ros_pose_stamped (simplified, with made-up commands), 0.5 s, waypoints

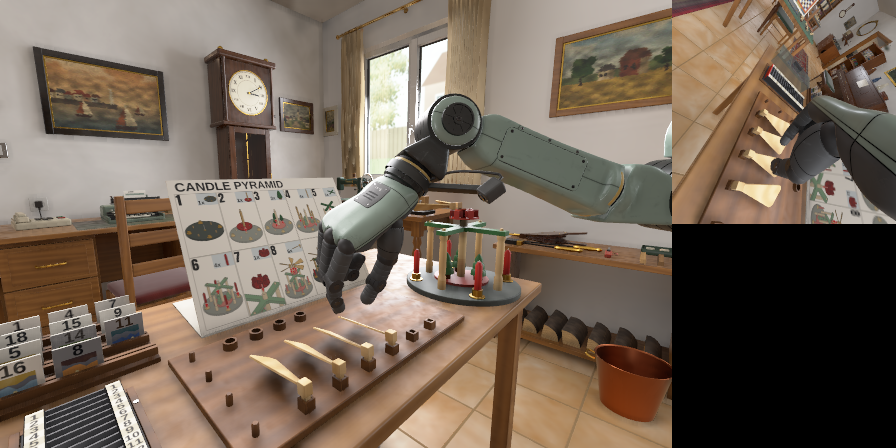R 268 558 107, 26 4 -96, -18 98 -1, 15, tips 20 33 149, 20 80 150, 8 52 89, -13 48 80. Camera -105 724 273, 92 -35 -16, -35 -94 -1
pose: {position: {x: 0.2680, y: 0.5580, z: 0.1071}, orientation: {x: -0.090, y: 0.987, z: 0.010, w: 0.133}}
gripper: {position: 0.0145}
thumb: {thumb_x: 0.0196, thumb_y: 0.0326, thumb_z: 0.1485}
index: {index_x: 0.0203, index_y: 0.0803, index_z: 0.1503}
middle: {middle_x: 0.0079, middle_y: 0.0521, middle_z: 0.0894}
ring: {ring_x: -0.0134, ring_y: 0.0483, ring_z: 0.0798}

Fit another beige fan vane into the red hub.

pose: {position: {x: 0.2102, y: 0.6463, z: 0.0710}, orientation: {x: -0.136, y: 0.982, z: 0.018, w: 0.129}}
gripper: {position: 0.0148}
thumb: {thumb_x: 0.0197, thumb_y: 0.0323, thumb_z: 0.1486}
index: {index_x: 0.0201, index_y: 0.0806, index_z: 0.1503}
middle: {middle_x: 0.0078, middle_y: 0.0520, middle_z: 0.0886}
ring: {ring_x: -0.0134, ring_y: 0.0482, ring_z: 0.0790}
